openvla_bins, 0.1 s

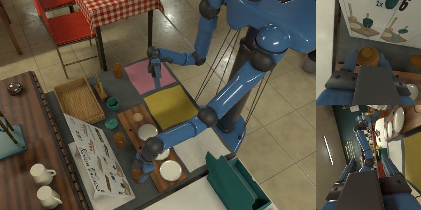R 2 -126 1495, 14 80 -58, -3 59 80, 76. L -92 324 1320, -33 68 65, -47 -72 51, 61. Base. Camera 2130, 3 -59 -81

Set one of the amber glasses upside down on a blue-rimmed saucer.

128 128 128 128 128 128 206 129 124 122 128 128 128 153 128 128 128
